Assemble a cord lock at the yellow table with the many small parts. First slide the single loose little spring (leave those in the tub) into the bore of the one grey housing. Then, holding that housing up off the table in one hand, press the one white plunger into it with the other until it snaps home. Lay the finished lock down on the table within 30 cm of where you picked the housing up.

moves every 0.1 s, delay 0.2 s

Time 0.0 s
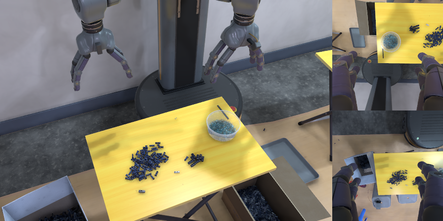C545 R445665453500600500593500537151t522413676i522587676m478587676r478413676e407552543 L555663461500600500407500464151t522588676i522412676m478412676r478588676e578591565

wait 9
R501500499t500501500i500499500m500499500r500501500 Lt500499500i500501500m500501500r500499500
R503499493500504500500t500509500i500491500m500491500r500509500 L500498500t500491500i500509500m500509500r500491500
R506499485501509501500t500512500i500488500m500488500r500512500 L500496500t500488500i500512500m500512500r500488500
R510499474501518502500t500511500i500489500m500489500r500511500 L500495500t500489500i500511500m500511500r500489500
R514499465501526503500t500507499i500490499m500490499r500510499 L501494500t500492500i500511500m500511500r500489500
R516498460502534504500t500505500i500489500m500489500r500511500 L501493500t500495500i500511500m500511500r500489500
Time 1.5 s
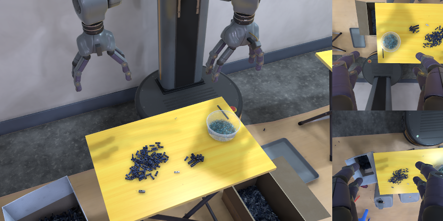C545 R446665450499600501595500530139t522421676i522579676m478579676r478421676e408554541 L554662461500600500407500464139t522579676i522421676m478421676r478579676e578591565

R516497459501539505500t500505500i500489500m500489500r500511500 L500492500t500495500i500511500m500511500r500489500
R516498461500541506500t500507500i500488500m500488500r500512500 L500490500t500494500i500511500m500511500r500489500
R516498463500542506500t500508500i500489500m500489500r500511500e542531470 L500488500t500493500i500511500m500511500r500489500
R515498463499542507500t500508500i500489500m500489500r500511500e544527469 L500487500t500492500i500511500m500511500r500489500
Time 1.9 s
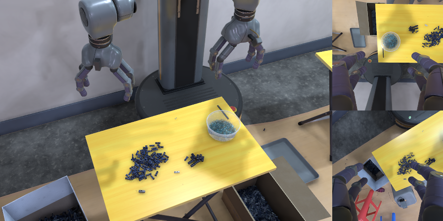C545 R452664434495600504598506482117t522429676i522566676m478566676r478434676e420568528 L554659461500600500407500464117t522570676i522434676m478434676r478566676e578591566

R515499463499542507500t500508500i500488500m500488500r500512500 L500487500t500492500i500511500m500511500r500489500
R515499463498542508500t500509500i500488497m500488497r500512497 L501489500t500491500i500512500m500512500r500488500
R515498463497542509500t500509500i500488491m500488491r500512491 L500490500t500491500i500512500m500512500r500488500
R516498461496542510500t500509500i500488483m500488483r500512483 L500492500t500491500i500512500m500512500r500488500
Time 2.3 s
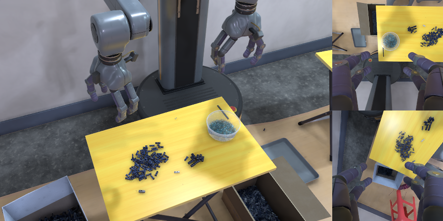C545 R458663418489599510567514427093t522440676i522552676m478552676r478448676e438579514 L554654461500600500407500464094t522561676i522447676m478447676r478553676e577591566

R516498459495541510500t500510498i500489483m500489483r500511483 L500493500t500491500i500512500m500512500r500488500
R516498459495536509500t500512491i500490489m500490489r500510489 L500495500t500489500i500512500m500512500r500488500
R515499462496530508500t500512486i500490496m500490496r500510496 L500496500t500488500i500512500m500512500r500488500
R511499470497521506500t500512483i500490499m500490499r500510499 Lt500488500i500513500m500513500r500487500
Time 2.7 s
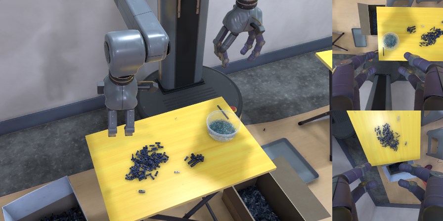C545 R465663401483598515508516402064t522451676i522535660m478535660r478465660e458581496 L555650461500600500407500464068t522549676i522462676m478462676r478538676e577591566

R507499479497513504500t500511489i500489500m500489500r500511500 L500499500t500487500i500511500m500511500r500489500
R503500490t500508494i500495500m500495500r500505500 Lt500487500i500506500m500506500r500494500
Rt500506498i500496500m500496500r500504500 Lt500487500i500504500m500504500r500496500
R499500500499500500500t500506500 Lt500497499i500506498m500506498r500494498
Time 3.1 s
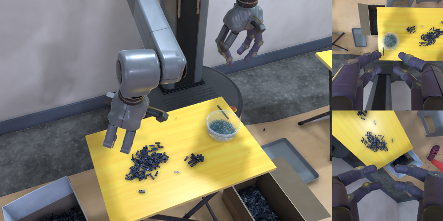C545 R470662387480596518473512404035t522468658i522523656m478523656r478477656e472574480 L555649461500600500407500464038t522534676i522476676m478476676r478524676e577591565

Rt500506500 Lt500491496i500517494m500517494r500483494
Rt500506500 Lt500497499i500503499m500503499r500497499
R500501500t500501500i500499500m500499500r500501500 L500501500t500491498i500508497m500508497r500492497
R500505500t500502498i500496498m500496498r500504498e499505500 L500505500t500488497i500512495m500512495r500488495e503505500
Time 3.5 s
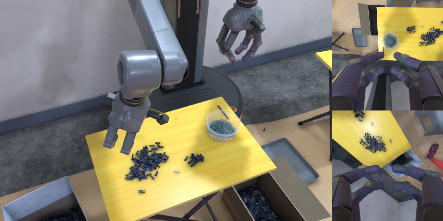C545 R470662386480596517472511405024t522476656i522519656m478519656r478481656e472574480 L554649461500600500407500464018t522523675i522485674m478485674r478515674e577591565

R500510500t500500499i500499500m500499500r500501500e499510500 L500510501t500502501i500496502m500496502r500504502e503511500
R499514501t500503499i500497499m500497499r500503499e500516500 L501514501t500506503i500488504m500489504r500511504e501515500
R500518500t500502501i500502501m500502501r500498501e500518500 L500518500t500507503i500486505m500489504r500511504e500518500
R500523500e501520499 L500523500e500520500
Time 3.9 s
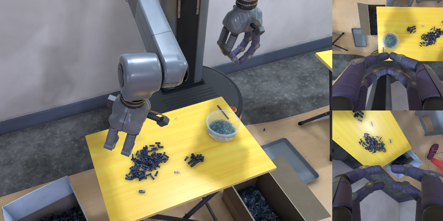C545 R470664386480597516472510405018t522479655i522517655m478517655r478483655e472576480 L554652461500600500407500464000t522513673i522494671m478492672r478508672e577593565

R500525500e501520499 L500525500e500521500
R500523500e501520499 L500523500e500521500
R500520500e500521500 L500521500e500521500
R500520500e500521500 L500520500e500521500
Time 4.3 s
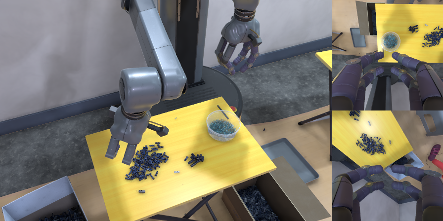C545 R470674386480597517472511405018t522481656i522518656m478518656r478482656e473584479 L554661461500600500407500464019t522520676i522481676m478481676r478519676e577602565

R500521501e500521500 L501520500e500521500
R500521500e500521500 L500520500e500520500
R500519500e499521500 L500520500e500520500
R500520500e500520500 L500520500e500520500
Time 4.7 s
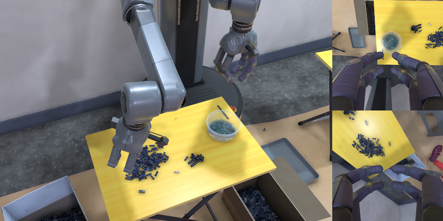C545 R470683386480597517472511405018t522481656i522518656m478518656r478482656e473593479 L555671461500600500407500464020t522520676i522481676m478481676r478519676e577611565

R500520501e500520500 L500519500e500520500
R500519500e500520500 L500519500e500520500
R500519500e500520500 L500520500e500520500
R500519500e500520500 L500520500e500520500
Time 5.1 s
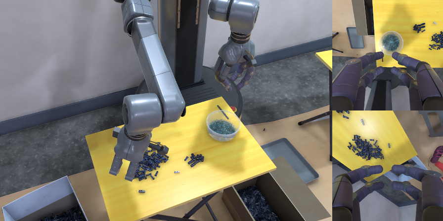C545 R470692386480597517472511405018t522481656i522518656m478518656r478482656e473602479 L554679461500600500407500464020t522520676i522481676m478481676r478519676e577619565

R500520500e500520500 L500520500e500520500
R500520500e500520500 L500520501e500520501
R500519500e499520500 L500519501e500520501
R500520500e500520500 L500520500e500520500
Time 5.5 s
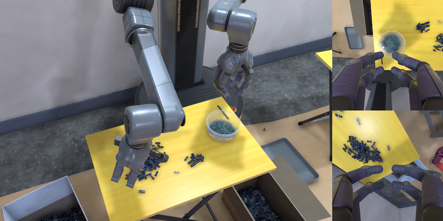C545 R470701386480597517472510405018t522481656i522518656m478518656r478482656e473611479 L554688461500600500407500464020t522520676i522481676m478481676r478519676e577628565

R500519501e500521500 L500519500e500520500
R501519500e500521501 L500519500e500520500
R500520500e500520500 L501520500e500521500
R500520500e500520500 L501520500e500521500
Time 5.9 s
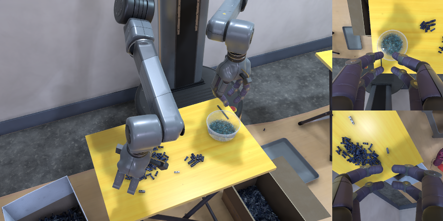C545 R470710386480597517472511405018t522481656i522518656m478518656r478482656e473620479 L554697461500600500407500464020t522520676i522481676m478481676r478519676e577637565

R500519500e499521500 L500519500e500520500
R500516500e498521501 L500516500e500520500
R500512500e498519502 L500512500e500518500
R500507500e499512501 L500507500e500511500
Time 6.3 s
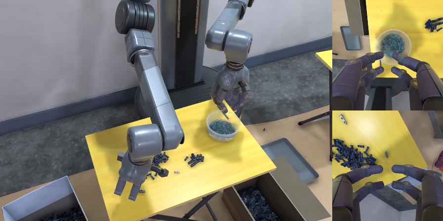C545 R470717386480597517472510405018t522481656i522518656m478518656r478482656e473629479 L555705461500600500407500464020t522520676i522481676m478481676r478519676e577646565

hold
hold
hold
hold
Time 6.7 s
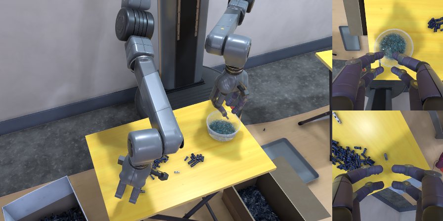C545 R470722386480597517472510405018t522481656i522518656m478518656r478482656e472634480 L555709461500600500407500464020t522520676i522481676m478481676r478519676e577651565

R500506502
R500513503
R500517504500499500500
R500517504
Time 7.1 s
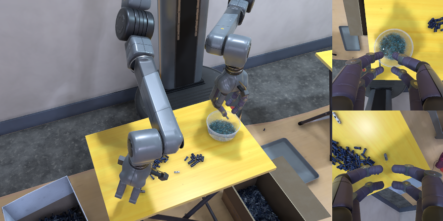C545 R470723387480597516472510405018t522481656i522518656m478518656r478482656e472634480 L555709461500600500407500464020t522520676i522481676m478481676r478519676e577651565

R500518504
R500516502
R500511501
R500507501
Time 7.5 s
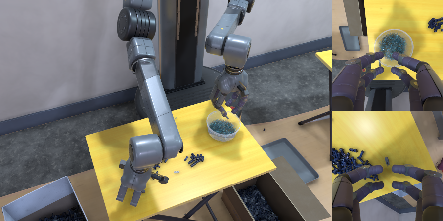C545 R470730388480596517473511404018t522481656i522518656m478518656r478482656e474634479 L555709461500600500407500464020t522520676i522481676m478481676r478519676e577651565

R501505500
R501506500
hold
hold
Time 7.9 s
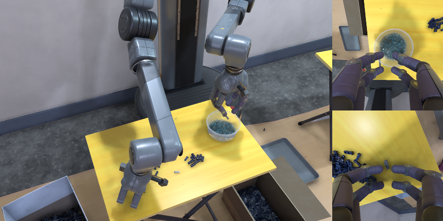C545 R470734388480597516473510404017t522481656i522518655m478518656r478482656e475633478 L555709461500600500407500464020t522520676i522481676m478481676r478519676e577651565

R501504502i500503504
Ri500504504
Rt500505500i500500503m500496500r500504500
R501503503i500498503m500495500r500505500
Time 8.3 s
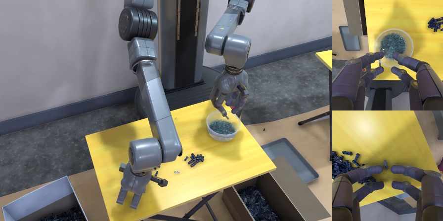C545 R470734388480597515473510404016t522481656i522516653m478518656r478482656e475633478 L555709461500600500407500464020t522520676i522481676m478481676r478519676e577651565

R501502503t500505500i500498502m500495500r500505500
Rt500504500i500497502m500495500r500505500
Rt500503500i500497501m500495500r500505500
Rt500503500i500497502m500495500r500505500
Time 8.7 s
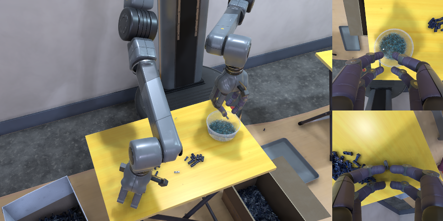C545 R470734388480597515473510404009t522486656i522514654m478514656r478486656e475633479 L555709461500600500407500464020t522520676i522481676m478481676r478519676e577651565

Rt500499500i500502502m500495500r500505500
R500503502t500500499i500500501m500499499r500501499
Rt500502498i500497499m500497497r500503497
Rt500504498i500496499m500496497r500504497
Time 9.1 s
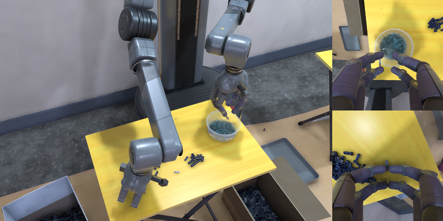C545 R470734388480597516473510404005t522488656i522512655m478509656r478491656e475633479 L555709461500600500407500464020t522520676i522481676m478481676r478519676e577651565

Ri500496499
R501501502i500496499m500496498r500504498
R501499502
R500497501i500495499m500496498r500504498
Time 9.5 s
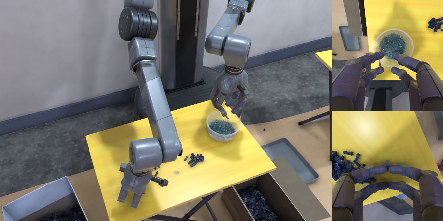C545 R470734388480597516473510404003t522489655i522512654m478508655r478492655e475633478 L555709461500600500407500464020t522520676i522481676m478481676r478519676e577651565

R500494500t500503499i500495498
R500492500
R500491501t500502499i500497499m500497499r500503499
R500491500t500501500i500498500m500498500r500502500
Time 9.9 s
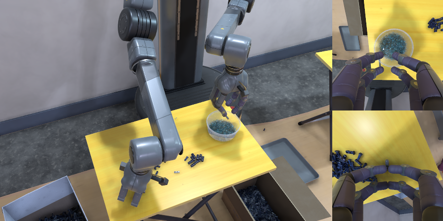C545 R470732388480597516473510404002t522490655i522511655m478508655r478492655e474634479 L555709461500600500407500464020t522520676i522481676m478481676r478519676e577651565

R500491500i500498499
hold
R500498500t500502499m500497499r500503499
hold
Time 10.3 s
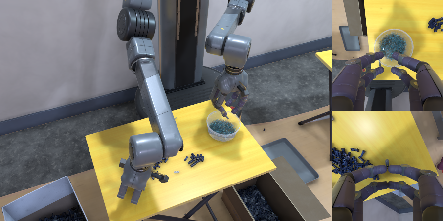C545 R470728388480597516473510404002t522490656i522511655m478508656r478492656e473635481 L555709461500600500407500464020t522520676i522481676m478481676r478519676e577651565

hold
R500492500500499500500 L492499497499500502500e504500499
R500483501500496499500 L483497494497500505500e505500499
R503478506499486494500 L473495490493499510500e503501503
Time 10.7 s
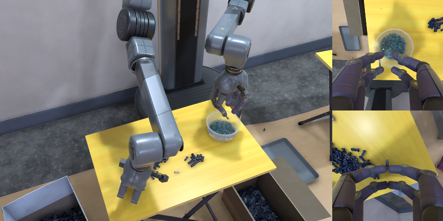C545 R470728388480597516473510404002t522490656i522511655m478508656r478492656e473635481 L554709461500600500407500464020t522520676i522481676m478481676r478519676e577651565

R506477511498475488500 L464494488490499515500e497501509
R509478514497468486500i500497498 L460493487488499519500e492501514
R509480514496465485500t500502499i500496498m500496498r500504498 L460494486487499521500e491500518
R510484514494463486500t500503499 L463495487487499522500
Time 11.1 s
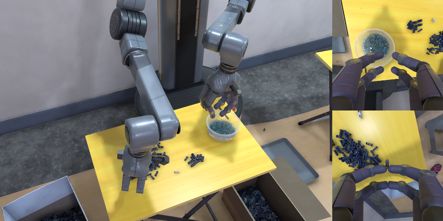C545 R472718391487599509500509400002t522490656i522511655m478508656r478492656e465639489 L540707456483598489409480464020t522520676i522481676m478481676r478519676e578651566

R510486514492462487500t500503498i500495497m500495497r500505497 L466495488486499522500
R510487514490462488500t500504498m500494497r500506497 L466496488486499522500
R509486514489463490500 L467496488486499523500
R509486514487464491500i500494497 L466496488486499523500
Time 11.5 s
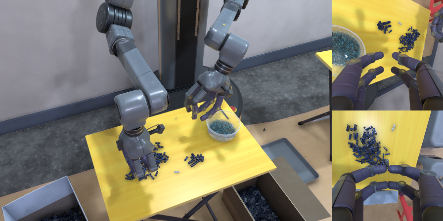C545 R477711397505600496554494416002t522490656i522511655m478508656r478492656e452642503 L523705450454584471421446470020t522520676i522481676m478481676r478519676e574651573

R510487516485464492500 L466497487486499522500e501500506
R509488519484465493500 L463498485486499522500e515503496
R509489521484467494500 L463499484487499522500e516503488
R507494521487475496500 L467503484489499519500
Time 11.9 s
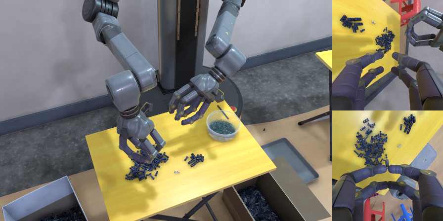C545 R482705403523596483587472460001t522490657i522511655m478507656r478493656e438640516 L507702443430557457444419483020t522520676i522481676m478481676r478519676e572651578

R503499521490484498500 L469506483490499516500
R501503520494491499500 L472506483492500513500e506499472
R500504516498496499500 L479506486495500509500e511499472
R501503510t500503498i500495498m500495498r500505498 L488505491497500505500e509498480
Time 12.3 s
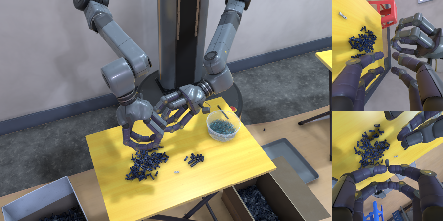C545 R485703412534591475593464496001t522490657i522511655m478507656r478493656e428635529 L492703436419530449468405496020t522520676i522480676m478481676r478519676e575651570

Rt500502499i500497499m500497499r500503499 Le504499491
L499500499
L500500500
Ri500497498
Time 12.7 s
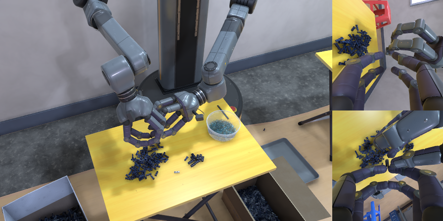C545 R485704416535590475593463499002t522490657i522511655m478508656r478492656e427634534 L487704433418522448474403499020t522520676i522480676m478481676r478519676e578651562

R500500500 L499501500499500499500e503500498
L495503498497501495500e509499493
L493504496497501494500e509499489
L493503495498500497500
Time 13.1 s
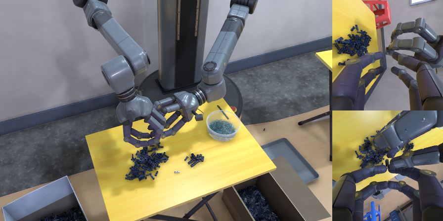C545 R485704415535590475593463498002t522490657i522511655m478508656r478492656e427634534 L487704433418523448473404501020t522520676i522480676m478481676r478519676e579651561

L494502497
hold
hold
hold
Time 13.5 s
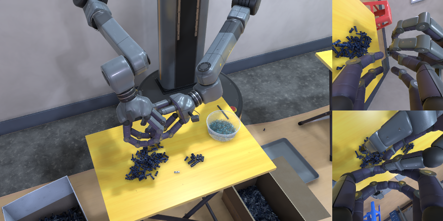C545 R485704415535590475593463498002t522490657i522511655m478508656r478492656e427634534 L484706431419525448469405503020t522520676i522480676m478481676r478519676e580650558

Lt500495500i500505500m500505500r500495500
L500500500
Lt500495500i500505500m500506500r500494500
Lt500495500i500505500m500506500r500494500
Lt500495500i500505500m500506500r500494500
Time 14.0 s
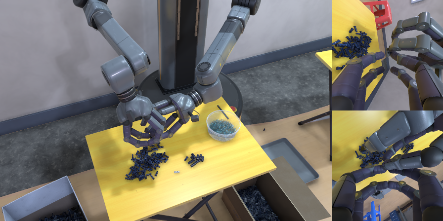C545 R485704415535590475593463498002t522490657i522511655m478508656r478492656e427634534 L484706431419525448468405503013t522516676i522484676m478484676r478516676e580650558

Lt500499500i500506500m500506500r500494500
Lt500498499i500502499m500502499r500498499
Lt500488494i500517492m500515492r500485492
Lt500477488i500530483m500528483r500472483
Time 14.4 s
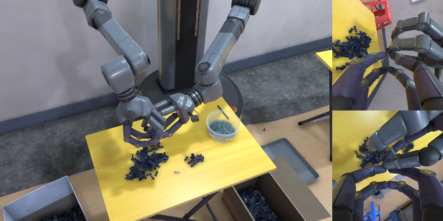C545 R485704415535590475593463498001t522490657i522510655m478508656r478492656e427634534 L484705431419525448468405503007t522513677i522487677m478491676r478509676e580650558

Lt500470483i500539475m500537475r500463475
Lt500474486i500535479m500533480r500467480
Lt500480490i500527485m500525486r500475486
Lt500487494i500519491m500517492r500483492
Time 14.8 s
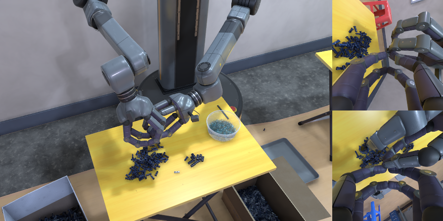C545 R485704415535590475593463498002t522490657i522511655m478508656r478492656e427634534 L484705431419525448468405503002t522511675i522489675m478494674r478506674e580650558

Lt500488495i500518492m500515493r500485493
Lt500487495
Rt500501499i500498499m500498499r500502499
Rt500501500i500499500m500499500r500501500
Rt500498500i500502500m500502500r500498500
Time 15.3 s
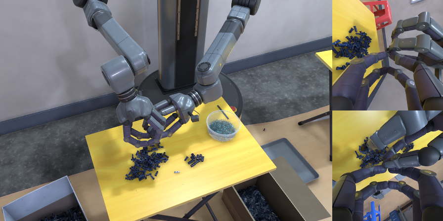C545 R485704415535590475593463498002t522490657i522511655m478508656r478492656e427634534 L484706431419525448468405503003t522512676i522489676m478493674r478507674e580650558

Rt500497500i500503500m500503500r500497500
Rt500496500i500505500m500504500r500496500
Rt500495499i500505500m500506499r500493499
Rt500497499i500502501
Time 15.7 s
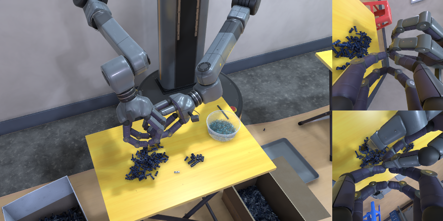C545 R485704415535590475593463498006t522487657i522513655m478510657r478490657e427634534 L484706431419525448468405503003t522511676i522489676m478493674r478507674e580650558

Rt500499499r500497500
Rr500499500
hold
R500500497
R500500493
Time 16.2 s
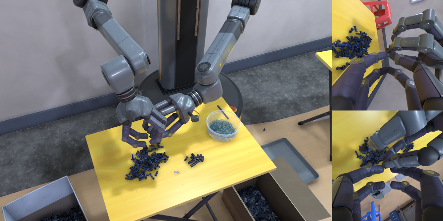C545 R485704416535590475593463498012t522484656i522515656m478515656r478484656e427634534 L484706431419525448468405503003t522511676i522489676m478493674r478507674e580650558

R501496488
R501490484500501501500
R502477488500502502500
R504462499500504503500
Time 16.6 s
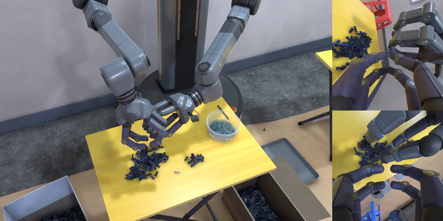C545 R485703412535590475593463498012t522484656i522515656m478515656r478484656e427635531 L484706431419525448468405503003t522511676i522489676m478493674r478507674e580650558

R506451509500506504500
R507448516501507505500
R509454524501507506500e498498508 L505500501
R513465535501508506500 L512500503
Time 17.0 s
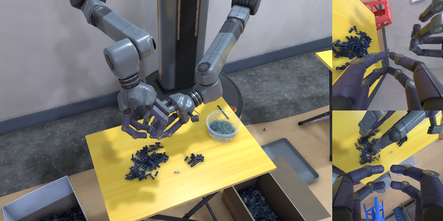C545 R487686412529592473594468492012t522484656i522515656m478515656r478484656e426633529 L484706431419525448468405503003t522511676i522489676m478493674r478507674e580650558

R516477545500509506500 L522500506
R518489551500510507500 L533500509
R516497544500508506500 L534500510
R511501529500505504500 L524500507t500486493i500521490m500518491r500482491
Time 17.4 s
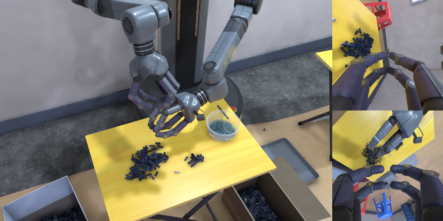C545 R491673425518594471595475481012t522484656i522515656m478515656r478484656e425633536 L489706432419525448468405503003t522511676i522489676m478493674r478507674e583651560

R506502518501504502500 L515500504t500483492i500525488m500522489r500478489
R504501514501503502500 L513500503t500484492i500523488m500520489r500480489
R505500514500502502500 L514500504t500488494i500519491m500516492r500484492
R506500515500502502500e505503509 L514499504
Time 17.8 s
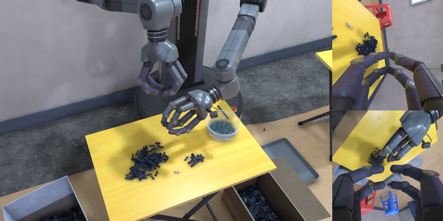C545 R496672440509595469594482471012t522484656i522515656m478515656r478484656e425632543 L501706436419526448468405503003t522511675i522489676m478493674r478507674e590652565

R505501515500503502500e525516521 L514500504
R506504518500504503500e542523533 L518501505
R512513530500507505500e540515541 L532500509
R515524538499509506500e523501537 L545500513
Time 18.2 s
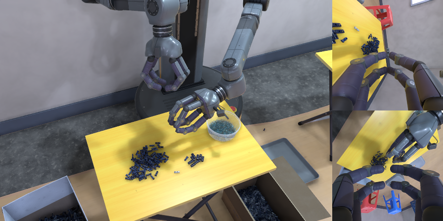C545 R498672446505595468593485468012t522484656i522515656m478515656r478484656e429634548 L507706437419525448468405503003t522511675i522489676m478493674r478507674e593652568

R512538532498510507500 L546499513t500485494i500521490m500519491r500481491
R507548520498510507500 L539500511t500483492i500526487m500522488r500477488
R505554513498509506500 L529500507t500480490i500529484m500526485r500474485
R504555511498508505500 L519501505t500477488i500533481m500530482r500470482
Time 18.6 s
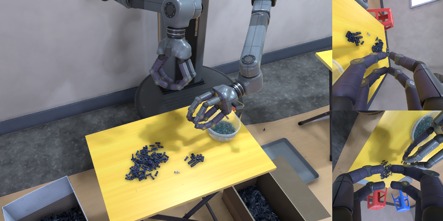C545 R503685460491594467589493456012t522484656i522515656m478515656r478484656e441637563 L525705442419526448468405503003t522511675i522489676m478493674r478507674e602651575

R504554511498507505500 L508500503t500476487i500535479m500532481r500469481
R504552510498506505500 Lt500482491i500527485m500524487r500476487
R504550508498505503500 Lt500489495i500519491m500515493r500485493
R502544505499504502500 L500500499
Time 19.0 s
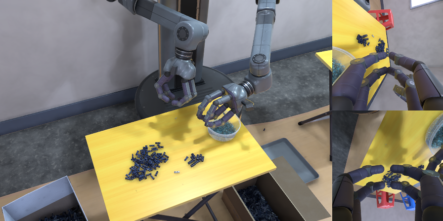C545 R504709464479592466584499445012t522484656i522515656m478515656r478484656e446638566 L532706444419525448468405503002t522510675i522489676m478494674r478506674e607651578

R501533504 Lt500488495
R500521501 Lr500484492
R499510500
hold
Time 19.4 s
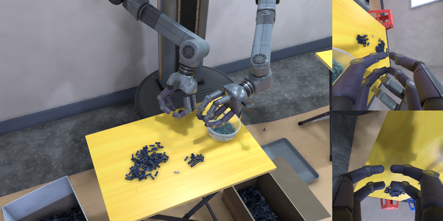C545 R505724466475591466581501441012t522484656i522515656m478515656r478484656e451641565 L532706444419525448468405503003t522511675i522489676m478493675r478507675e607651578

hold
hold
R500506500
R499512499
R500512499
